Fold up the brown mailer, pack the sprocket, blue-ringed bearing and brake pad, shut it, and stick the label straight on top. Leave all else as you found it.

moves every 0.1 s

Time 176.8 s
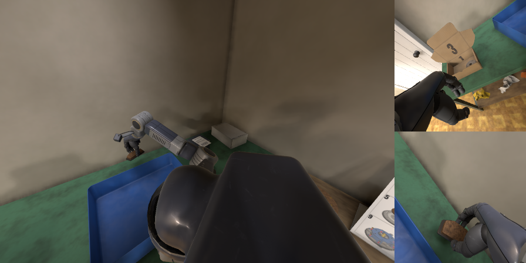C530 R415613380500600501414500551034t515522624i524570626m506571625r490542559l478541554e505596349 L401589186500600500572500430031t515477625i524431625m507430626r490460566l478461559e441590114 E420530

R498479437499486500500i498487496e501500500
R499489433499483500500t503527492i498486496m500487495e500504499
R500496430499481500500e499506498
R500497430499480500500t503529491m500486495r499500499l500501499e494507498
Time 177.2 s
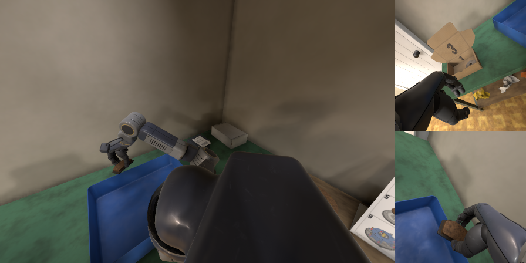C530 R414608351500600500404500529033t515522624i524570625m506571626r490542559l478540553e506597349 L401589186500600500572500430031t515477625i524431625m507430626r490460566l478461559e441590114 E420530

R501493430499479500500e490502501
R502488431499478500500t503531490i498484496m499485494r500501499e486495504
R503481433500477500500e479490506
R504475435500475500500t504533489i498483495m499483493r500501499l501500499e472485507
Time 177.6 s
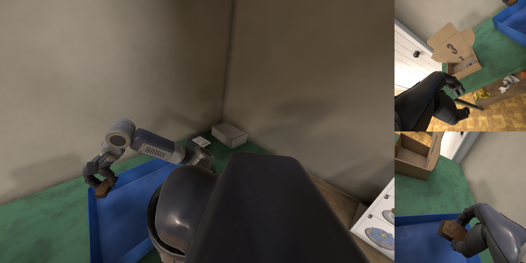C530 R416603322500600501400500497033t514522624i524570626m506571626r490543558l478541553e500596350 L401589186500600500572500430031t515477625i524431625m507430626r490460566l478461559e441590114 E420530

R505472437499475500500e469481507
R505471440499476500500t504535488i498482495m499482493r500500499e464478505
R504474450499480500500e464480502
R504481465499486500500e472484499
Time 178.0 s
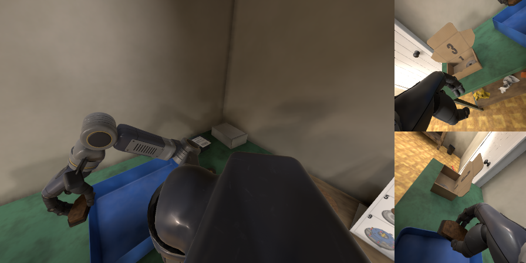C530 R418592297500600501407500463033t514522625i524570626m506570626r490543557l479541552e485587352 L401589186500600500572500430031t515477625i524431625m507430626r490460566l478461559e441590114 E420530

R502488480499492500500e485490500
R501494492499496500500
hold
hold
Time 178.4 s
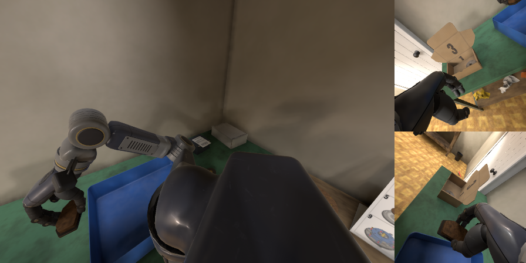C530 R418589292500600500410500456033t514522625i524570626m506570626r490543557l479541552e482584352 L401589186500600500572500430031t515477625i524431625m507430626r490460566l478461559e441590114 E420530

hold
B500500497
B499500488
B497501476
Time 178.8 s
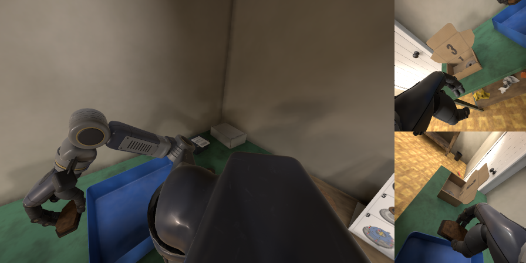C530 R418589292500600500410500456033t514522625i524570626m506570626r490543557l479541552e482584352 L401589186500600500572500430031t515477625i524431625m507430626r490460566l478461559e441590114 E420530

B496502463
B495502452
B495502442
B494503435
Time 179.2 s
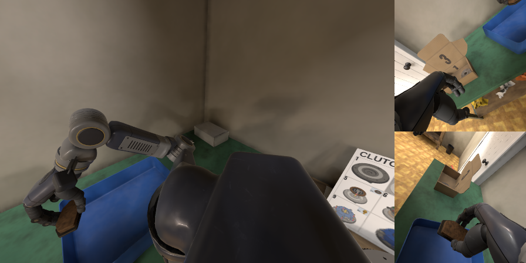C530 R418589292500600500410500456033t514522625i524570626m506570626r490543557l479541552e482584352 L401589186500600500572500430031t515477625i524431625m507430626r490460566l478461559e441590114 E420530

R501499500 B493503429
B492503426
B493503425
B493504426
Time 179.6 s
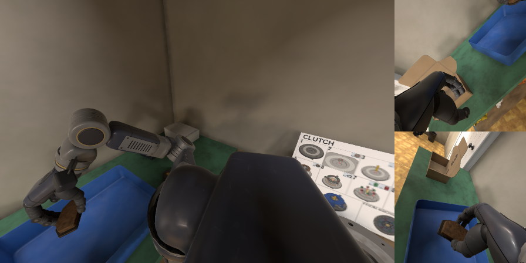C530 R418589292500600500410500456033t514522625i524570626m506570626r490543557l479541552e482584351 L401589186500600500572500430031t515477625i524431625m507430626r490460566l478461559e441590114 E420530

B493503429
B493503435
B495502443
B496502452
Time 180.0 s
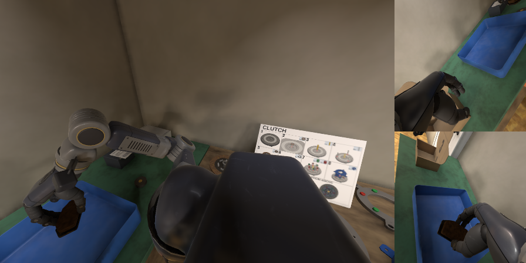C530 R418589292500600500410500456033t514522625i524570626m506570626r490543557l479541552e481584351 L401589186500600500572500430031t515477625i524431625m507430626r490460566l478461559e441590114 E420530

B496501463
B497501475
B499501488
B500500493
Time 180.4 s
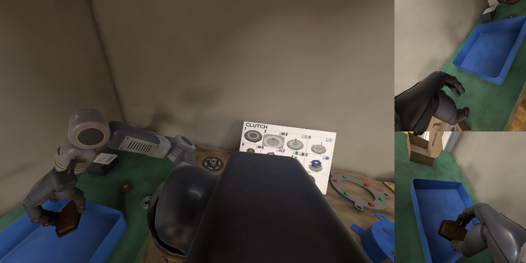C530 R418589292500600500410500456033t514522625i524570626m506570626r490543557l479541552e481584351 L401589186500600500572500430031t515477625i524431625m507430626r490460566l478461559e440590114 E420530

Rt505535487i498481494r500501499l500501499 B499499487
B497499474
B495499461
B494499449
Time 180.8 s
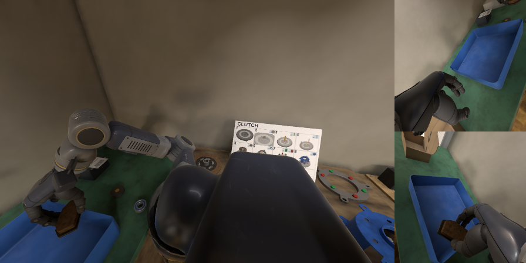C530 R419589292500600500410500456033t515522624i524570626m506570626r490544556l478542551e482584352 L401589186500600500572500430031t515477625i524431625m507430626r490460566l478461559e441590114 E420530

B494498440
B493498433
B493498429
B492498426
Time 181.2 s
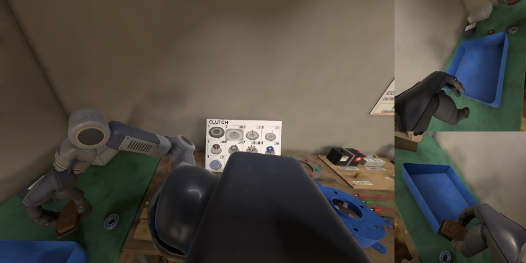C530 R418589292500600500410500456033t515522624i524570626m506570626r490544556l478542551e482584351 L401589186500600500572500430031t515477625i524431625m507430626r490460566l478461559e441590114 E420530

B492498425
B492499427
B493499431
B494498437
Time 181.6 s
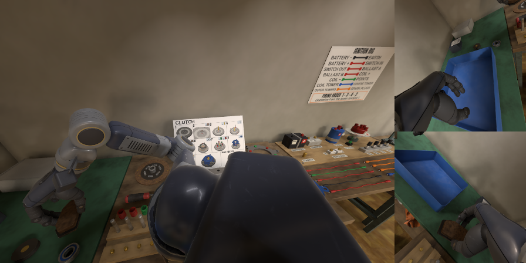C530 R418589292500600500410500456033t515522624i524570626m506570626r490544556l478542551e482584351 L401589186500600500572500430031t515477625i524431625m507430626r490460566l478461559e441590114 E420530

B494498445
B495499456
B497499467
B498499479
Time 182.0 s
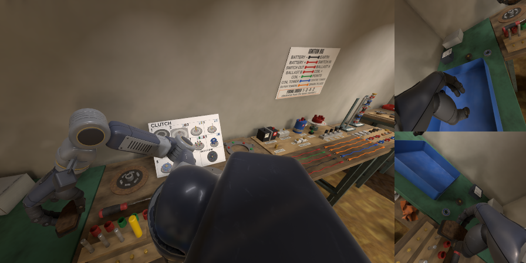C530 R418589292500600500410500456033t515522624i524570626m506570626r490544556l478542551e481584351 L401589186500600500572500430031t515477625i524431625m507430626r490460566l478461559e440590114 E420530

hold
Rt503535488
hold
hold
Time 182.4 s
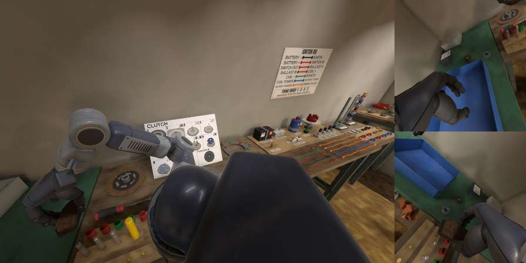C530 R418589292500600500410500456033t514522624i524570626m506570626r490544556l478542551e482584352 L401589186500600500572500430031t515477625i524431625m507430626r490460566l478461559e441590114 E420530

hold
hold
E506502
E525507
E554514
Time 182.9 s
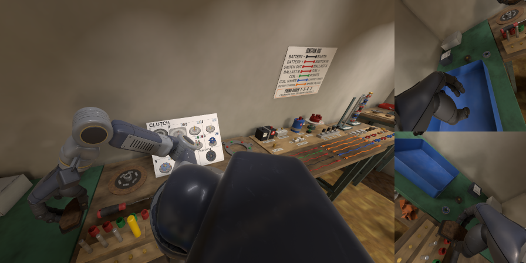C531 R420589295500600500409500459033t514522624i524570626m506570626r490544556l478542551e486584352 L400589189500600500570500428031t515477625i524431625m507430626r490460566l478461559e437590116 E422530

E587522
E616529
E638534
E651537
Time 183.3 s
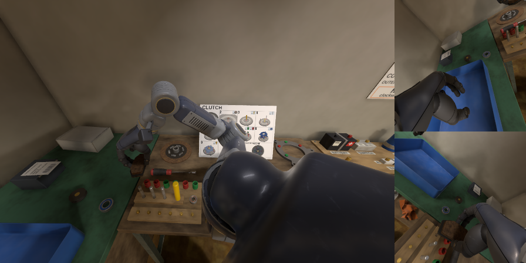C537 R458586322500600500400500502033t514522624i524570626m506570626r490544556l478542551e541581346 L394586236500600500532500405031t515477625i524431625m507430626r490460566l478461559e396587154 E447537

E654538
E648537
E632533
E608527
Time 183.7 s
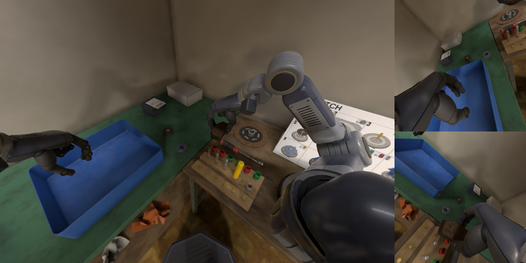C547 R525582329500600500422500562033t514522624i524570626m506570626r490544556l478542551e606577297 L422582299500600500468500405031t515477625i524431625m507430626r490460566l478461559e374583232 E485546

E576519
E543511
hold
hold
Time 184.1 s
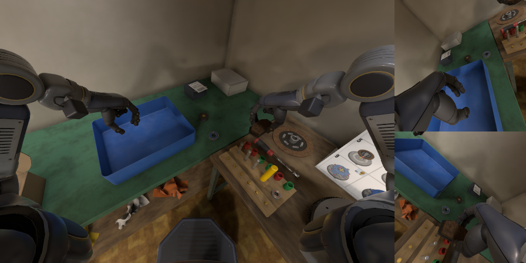C550 R550581320500600500441500580033t514522624i524570626m506570626r490544556l478542551e620576268 L443581317500600500445500417031t515477625i524431625m507430626r490460566l478461559e380582265 E500550

hold
hold
hold
hold
L508503503500502500500t500505500i500494501m499494500
